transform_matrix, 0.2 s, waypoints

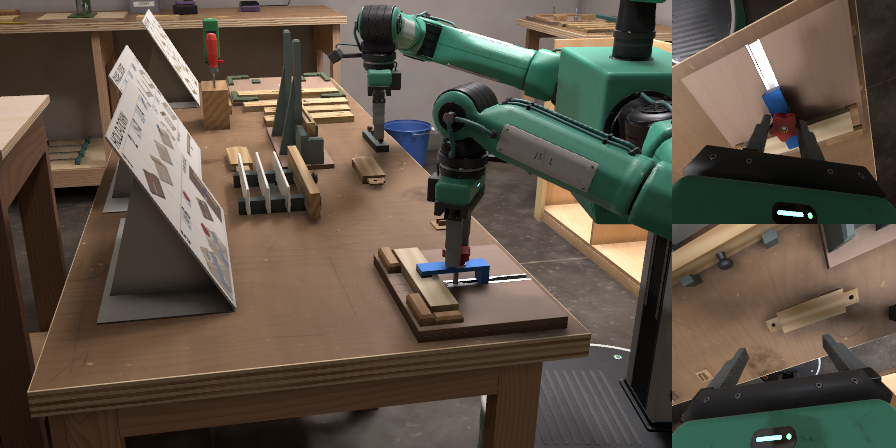R 534 -75 126, 0 0 -100, 0 -100 0, 110. L 432 463 68, 1 -1 -100, 35 94 -1, 39. Base. Camera 578 1480 503, 3 -93 -36, -100 -3 -1
right matrix: 1.000 0.000 0.001 0.534 0.000 -1.000 0.003 -0.075 0.001 -0.003 -1.000 0.126; gripper: 0.110
left matrix: -0.936 0.352 0.006 0.432 0.352 0.936 -0.008 0.463 -0.009 -0.006 -1.000 0.068; gripper: 0.039
base: 0.000 0.000 0.000

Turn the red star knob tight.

right matrix: 1.000 0.000 0.001 0.534 0.000 -1.000 0.002 -0.075 0.001 -0.002 -1.000 0.126
left matrix: -0.936 0.352 0.007 0.431 0.352 0.936 -0.011 0.463 -0.010 -0.008 -1.000 0.069; gripper: 0.052
